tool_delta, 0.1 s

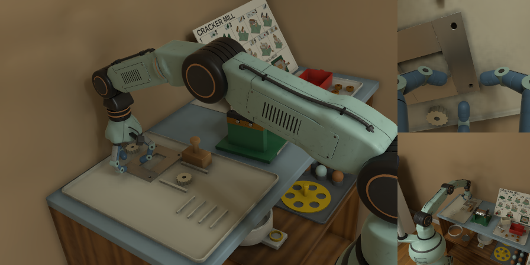R -248 694 1013, 1 100 0, -99 1 -13, 50, tips 0 -33 134, 28 16 134, -29 17 134. Base. Camera 713, -5 52 86, 100 9 0

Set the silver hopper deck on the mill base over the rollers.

R499500505500500500501t500500500i500500500m500501500 B500500500
